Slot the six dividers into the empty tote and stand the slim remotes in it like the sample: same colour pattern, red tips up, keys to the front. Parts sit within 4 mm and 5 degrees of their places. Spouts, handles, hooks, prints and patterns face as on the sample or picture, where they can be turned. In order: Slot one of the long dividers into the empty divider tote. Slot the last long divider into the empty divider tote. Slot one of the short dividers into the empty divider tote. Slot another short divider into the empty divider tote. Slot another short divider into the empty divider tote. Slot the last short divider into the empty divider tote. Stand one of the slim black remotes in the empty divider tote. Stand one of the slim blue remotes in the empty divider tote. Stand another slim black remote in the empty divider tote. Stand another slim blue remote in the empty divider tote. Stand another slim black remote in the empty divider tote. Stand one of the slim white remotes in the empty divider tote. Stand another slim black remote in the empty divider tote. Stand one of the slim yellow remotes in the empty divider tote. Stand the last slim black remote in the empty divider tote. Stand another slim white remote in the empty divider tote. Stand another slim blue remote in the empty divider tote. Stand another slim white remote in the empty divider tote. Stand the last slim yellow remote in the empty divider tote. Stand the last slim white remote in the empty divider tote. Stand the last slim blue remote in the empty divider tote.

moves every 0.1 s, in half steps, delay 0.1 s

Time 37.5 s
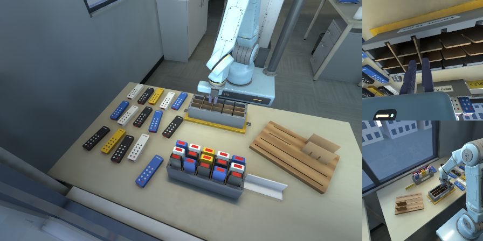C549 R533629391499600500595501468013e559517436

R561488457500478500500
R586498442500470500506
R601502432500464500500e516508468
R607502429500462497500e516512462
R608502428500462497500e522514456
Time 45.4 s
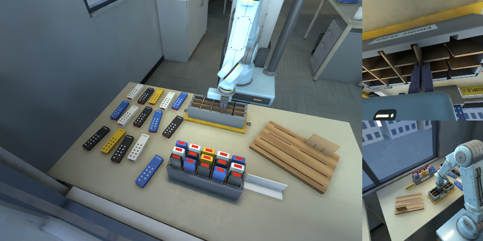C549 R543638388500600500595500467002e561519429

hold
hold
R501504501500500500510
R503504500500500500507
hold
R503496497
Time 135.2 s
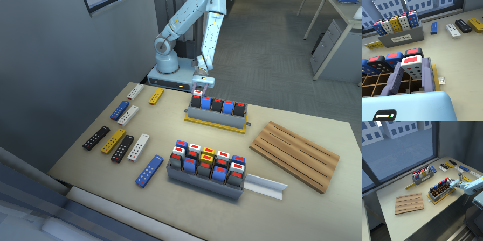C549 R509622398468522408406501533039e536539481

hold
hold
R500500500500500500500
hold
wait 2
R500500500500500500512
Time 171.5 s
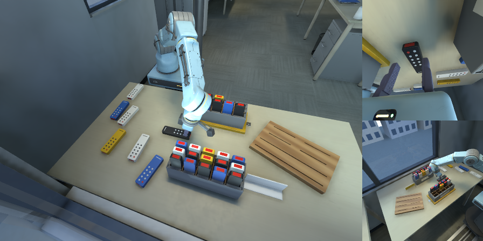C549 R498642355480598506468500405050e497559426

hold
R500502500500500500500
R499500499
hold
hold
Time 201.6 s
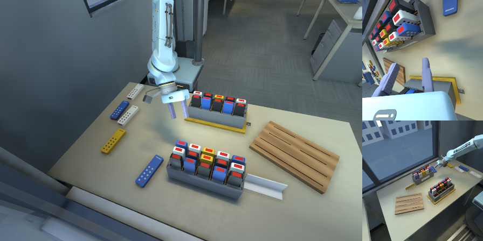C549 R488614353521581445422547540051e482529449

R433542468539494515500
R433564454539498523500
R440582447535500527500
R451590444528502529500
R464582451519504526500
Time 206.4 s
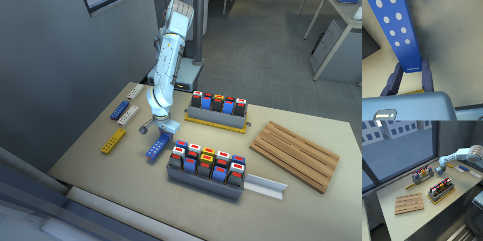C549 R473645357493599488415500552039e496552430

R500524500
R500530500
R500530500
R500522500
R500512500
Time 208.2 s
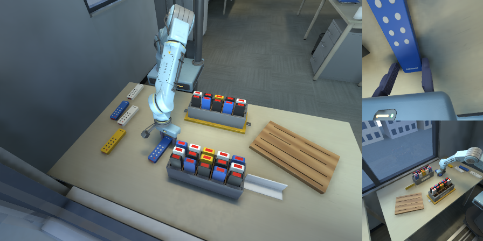C549 R473653358493599488415500552051e496556428

R499466501
R500462500
R500472500
R499484499
hold
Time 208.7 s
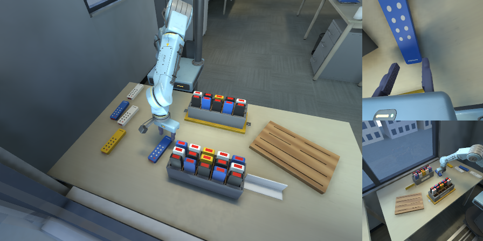C549 R472645358493599488415500552051e495551431

hold
hold
R497500497501500499500
R492500489
R481500469506500497500
R471502450509500494500
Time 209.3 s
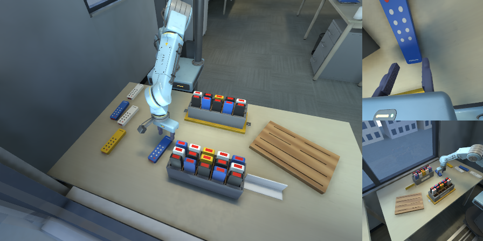C549 R472644357493599488415501552051e494552430

R461504437510500493500
R460502433510500493500
R464502440510500493500
R471502453509500494500
R482500470
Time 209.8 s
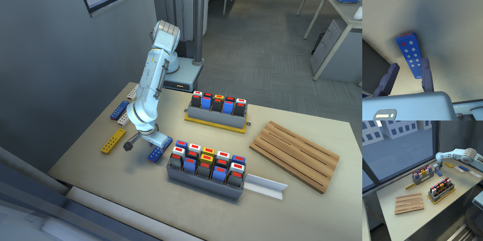C549 R462644341499600498415500552051e480568418

R492502486501500499500
hold
R499500499
hold
hold
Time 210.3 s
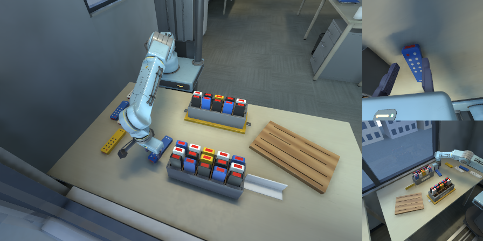C549 R460644337501600500415501552051e475574414

hold
R500504500
R499508499
R499518499
R500526497
R503532497
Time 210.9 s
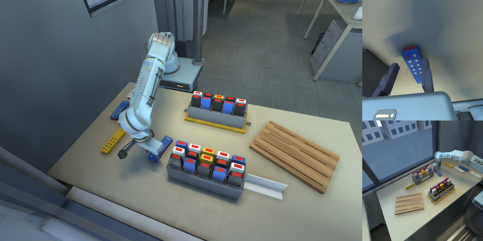C549 R459646337501600500415501553051e475575414

R506532497
R504522499
R501510499500500503460
R500502500499500501460
R501500499500500500460
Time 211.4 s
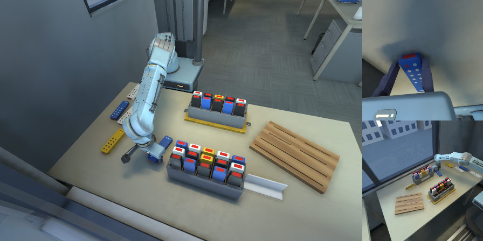C549 R460653336500600500415500553050e476579413

R500498500500500500460
R500500500500500500490
R500498500500500500490
R500500500500500500490
hold
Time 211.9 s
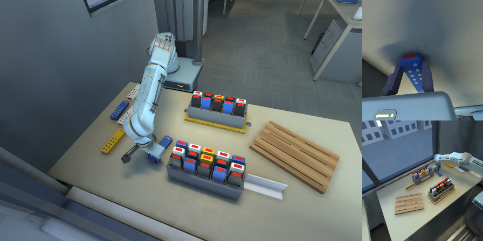C549 R460653336500600499415500552039e476579413

hold
hold
R501494501
R501488504
R500468511
R501448521
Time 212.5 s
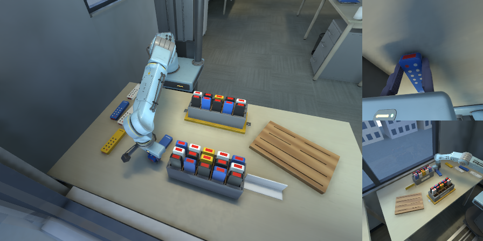C549 R460651337500600499415500552039e477578413

R509424538497500500500
R519412551496500501500e528398554
R529408564490502501500e536386571
R537414573486502503500e544384585
R546414581480500503500
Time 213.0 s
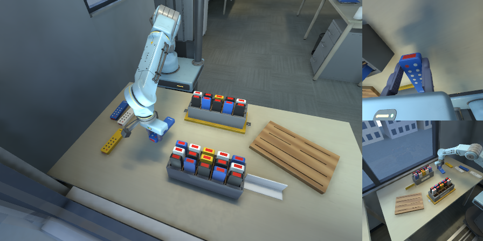C549 R465630350499600493415503553039e483555425

R550414583476498501500
R553412586472498500500
R555416586469500500500
R556434580466500497500
R558450574463498494500
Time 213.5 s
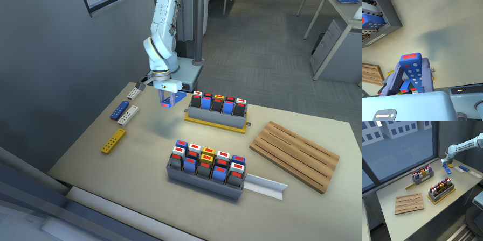C549 R479607373499594467415516550039e492526457

R557468564463498491500
R559476560462498490500e482464593
R557482556462498490500e482472582
R559484554461500488500
R549486550463504488500
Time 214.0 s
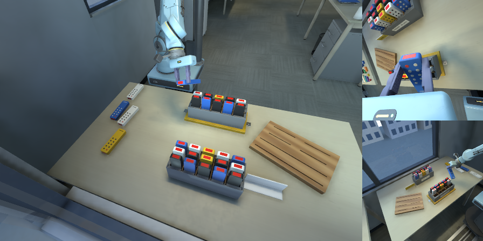C549 R495600390507577436416540538039e488513486

R542486546465504492500e460488539
R538484544465506501500
R531482543463512508500
R529482539463516519500
R524482533464518532500
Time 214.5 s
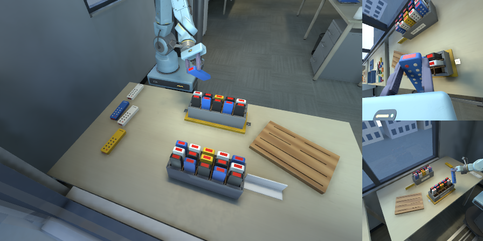C549 R505595403503551414418551528039e481510497

R519482529466518539500
R517482523468516542500
R517484517471514548500
R518488513474514551500e598528500
R515494507478510544500e595532503
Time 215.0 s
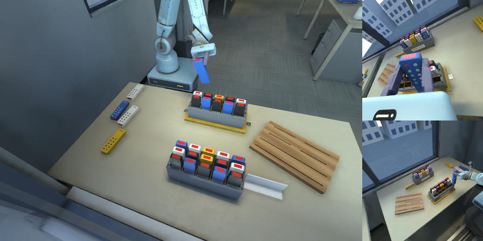C549 R511591409476520405407524529039e497513496

R513498504484508538500
R504510496490506530500
R500526486493502518500
R495540477497500508500
R490544476
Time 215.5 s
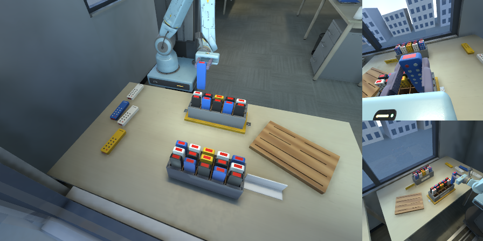C549 R512594408468500405405501532039e518522495

R492534480
R496520487
R497508494
hold
hold
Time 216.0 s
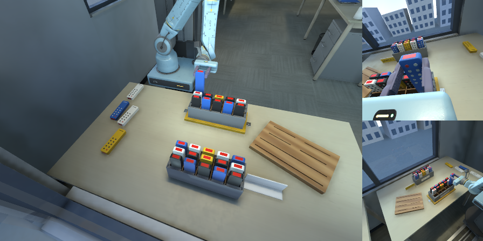C549 R511601404467501405405501533039e526528489

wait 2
R500500503499500501500
R500502503
R500508503
R499514501499500501500
R500526500
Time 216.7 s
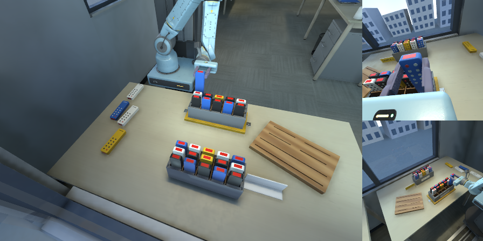C549 R511602405468500405405501532039e527529489

R500540500
R500552500
R500560500
R500562500
R500558500
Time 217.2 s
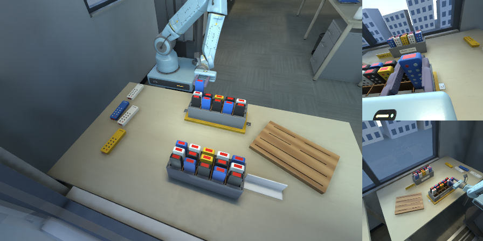C549 R511615405468499405405500532039e537539483

R500548500
R500536500
R500520500
R500510500
hold
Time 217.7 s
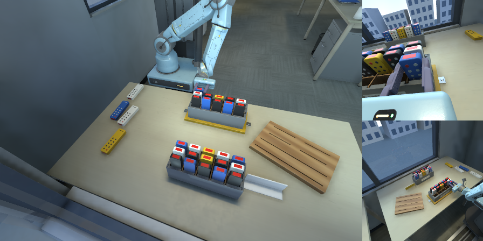C549 R511624405467499405405500533039e545550478

hold
R500500500500500500500
hold
hold
hold
R500500500500500500511
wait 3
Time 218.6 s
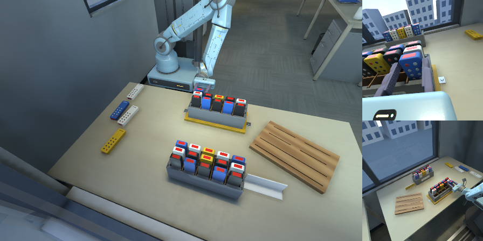C549 R511624405467499405405501533050e545550478

hold
R500496500
R500492500501500501500
R501472501
R501450501503500500500
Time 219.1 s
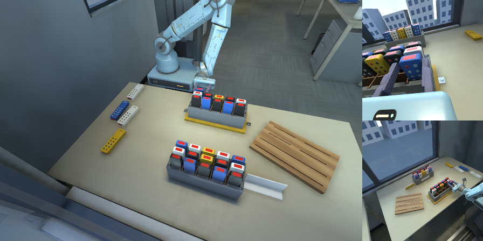C549 R511624405467499405405500533050e544549478

R493434498507500499500
R483432494514500497500
R466450488526500492500
R448478484537500489500
R431506481544498485500
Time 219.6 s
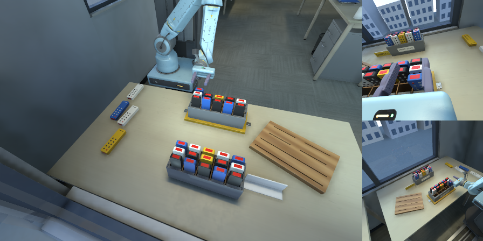C549 R507609404468511406405499533050e525529484

R422526483547498482500
R417534489547500482500
R415536493547502482500
R412532502546502481500
R407528507544502479500
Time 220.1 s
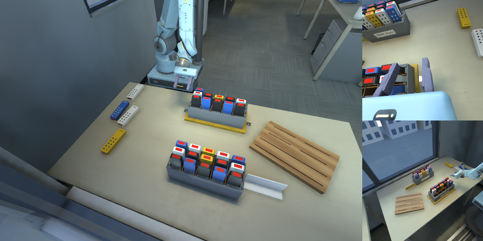C549 R486615400473553420405499532050e498517481

R405524514543504481500
R404522521541504482500
R402520528541504482500
R403514536541502482500
R406510541541502485500
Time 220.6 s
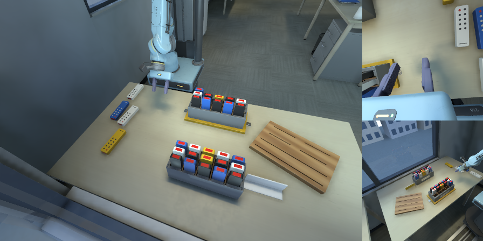C549 R460621405483583448406503535050e481514479

R403506547541502485500
R405506551541502485500
R406506558541500485500
R410520562543500486500
R413538565543498486500
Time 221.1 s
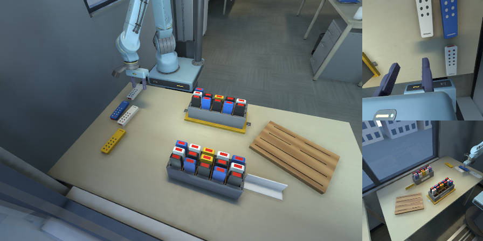C549 R434623418496598483407502537050e474516471

R421560563541498488500
R434572559534498489500
R454570545526498492500
R471558528517500495500
R486538514
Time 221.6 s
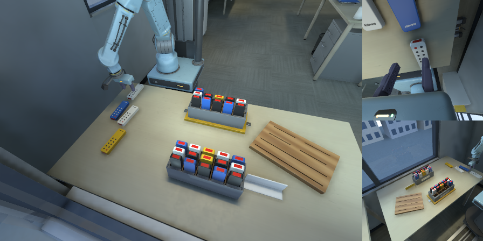C549 R415638433506599516407500536050e462528449

R496520504503500500500
R500506503
hold
R500500500
hold
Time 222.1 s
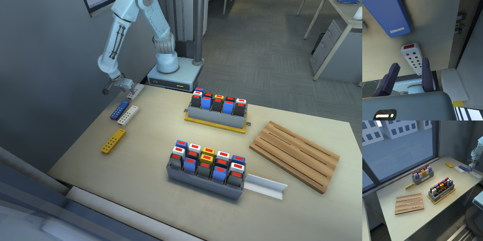C549 R413644435507598520407500536050e459532444

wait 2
R501504499
R500508497499498499500
R500520497
R501530499
R504536499
